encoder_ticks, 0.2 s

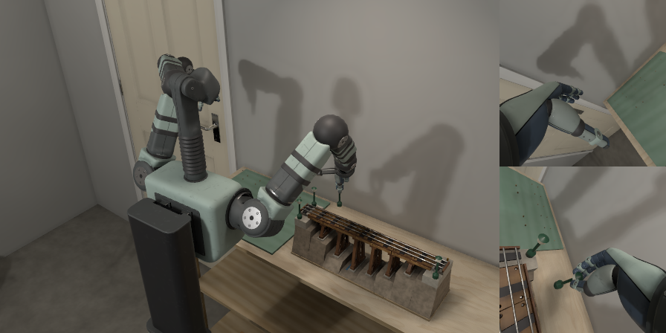R joints 147 22 5 111 -2 -6 -41, 531 -210 1089, 1 1 -100, 89 46 1, 7, tips 12 29 105, 20 48 106, 5 48 105, -9 36 47. L joints 161 -14 -54 100 -58 -28 6, 483 326 1309, 0 0 -100, -100 0 0, 81, tips 13 10 103, 18 -89 104, 3 -89 105, -11 -90 102. Torso joints 825. Base. Camera -789 -888 2092, 66 54 -52, 60 -80 -6
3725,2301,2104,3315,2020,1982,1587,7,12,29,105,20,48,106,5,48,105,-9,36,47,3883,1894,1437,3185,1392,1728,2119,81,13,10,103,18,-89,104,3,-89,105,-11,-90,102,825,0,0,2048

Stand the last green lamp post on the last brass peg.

3760,2359,2030,3313,2014,1961,1547,0,13,42,101,18,40,103,5,42,103,-9,36,47,3883,1893,1437,3186,1392,1728,2119,81,13,10,103,18,-89,104,3,-89,105,-11,-90,102,825,0,0,2048
